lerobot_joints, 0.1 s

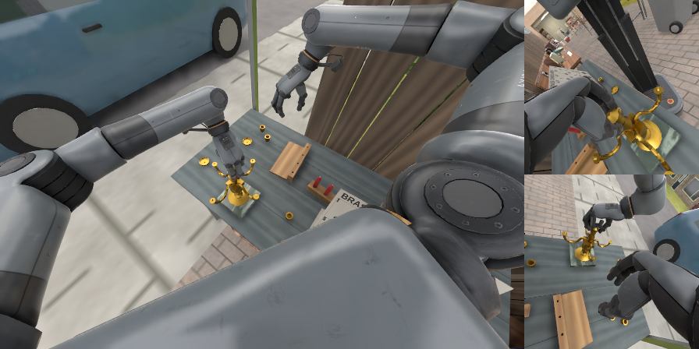R joints 81 87 -84 98 129 -66 -60, 539 -314 346, -7 -13 -99, 17 98 -14, 46, tips 17 15 124, 26 78 125, 6 78 125, -13 40 67. L joints 73 24 -72 83 113 -91 -96, 449 -55 243, 0 0 -100, 97 23 0, 28, tips 17 -25 124, 25 -69 125, 6 -69 125, -13 -42 57. Torso joints 752. Base. Head -23 59. Camera 113 -27 751, 47 -20 -86, -39 -92 0
{"right_j1.pos": 81.0, "right_j2.pos": 86.6, "right_j3.pos": -83.8, "right_j4.pos": 98.5, "right_j5.pos": 128.6, "right_j6.pos": -66.0, "right_j7.pos": -59.9, "right_grip.pos": 48, "right_thumb_x.pos": 17.0, "right_thumb_y.pos": 15.4, "right_thumb_z.pos": 124.0, "right_index_x.pos": 26.4, "right_index_y.pos": 78.3, "right_index_z.pos": 125.2, "right_middle_x.pos": 5.6, "right_middle_y.pos": 78.2, "right_middle_z.pos": 125.1, "right_ring_x.pos": -13.1, "right_ring_y.pos": 40.3, "right_ring_z.pos": 66.7, "left_j1.pos": 73.2, "left_j2.pos": 24.2, "left_j3.pos": -71.6, "left_j4.pos": 82.6, "left_j5.pos": 113.0, "left_j6.pos": -91.0, "left_j7.pos": -96.2, "left_grip.pos": 29, "left_thumb_x.pos": 17.4, "left_thumb_y.pos": -24.5, "left_thumb_z.pos": 123.6, "left_index_x.pos": 25.5, "left_index_y.pos": -68.5, "left_index_z.pos": 125.5, "left_middle_x.pos": 5.6, "left_middle_y.pos": -69.0, "left_middle_z.pos": 124.8, "left_ring_x.pos": -13.4, "left_ring_y.pos": -41.8, "left_ring_z.pos": 57.4, "t1.pos": 751.8, "forward.pos": 0.0, "left.pos": 0.0, "turn_left.pos": 0.0, "pan.pos": -22.9, "tilt.pos": 59.1}

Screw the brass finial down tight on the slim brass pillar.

{"right_j1.pos": 81.0, "right_j2.pos": 86.7, "right_j3.pos": -83.8, "right_j4.pos": 98.6, "right_j5.pos": 128.6, "right_j6.pos": -65.9, "right_j7.pos": -59.8, "right_grip.pos": 48, "right_thumb_x.pos": 16.9, "right_thumb_y.pos": 15.7, "right_thumb_z.pos": 124.0, "right_index_x.pos": 26.6, "right_index_y.pos": 78.5, "right_index_z.pos": 125.2, "right_middle_x.pos": 5.6, "right_middle_y.pos": 77.9, "right_middle_z.pos": 125.0, "right_ring_x.pos": -13.1, "right_ring_y.pos": 40.2, "right_ring_z.pos": 66.8, "left_j1.pos": 68.3, "left_j2.pos": 33.8, "left_j3.pos": -69.9, "left_j4.pos": 94.6, "left_j5.pos": 109.9, "left_j6.pos": -74.7, "left_j7.pos": -72.0, "left_grip.pos": 36, "left_thumb_x.pos": 17.4, "left_thumb_y.pos": -20.7, "left_thumb_z.pos": 123.6, "left_index_x.pos": 25.4, "left_index_y.pos": -72.3, "left_index_z.pos": 125.5, "left_middle_x.pos": 5.6, "left_middle_y.pos": -71.8, "left_middle_z.pos": 124.7, "left_ring_x.pos": -13.5, "left_ring_y.pos": -41.6, "left_ring_z.pos": 57.3, "t1.pos": 751.8, "forward.pos": 0.0, "left.pos": 0.0, "turn_left.pos": 0.0, "pan.pos": -22.9, "tilt.pos": 59.1}
